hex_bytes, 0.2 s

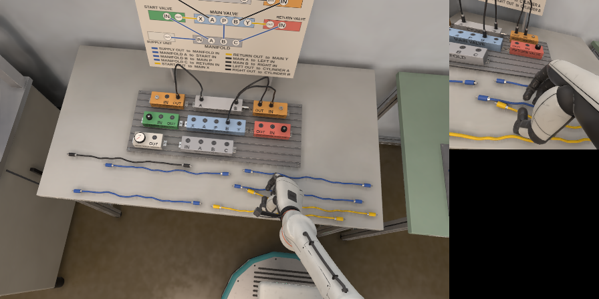R 144 1184 234, -35 93 10, 37 4 93, 8, tips 24 46 154, 25 88 157, 9 62 105, -14 57 94, -30 55 85. Base. Camera 1230, 0 95 32, 100 0 0

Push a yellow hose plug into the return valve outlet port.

8067FD8047F6816815F1E800800800800800800800800800800800800800800800800800800
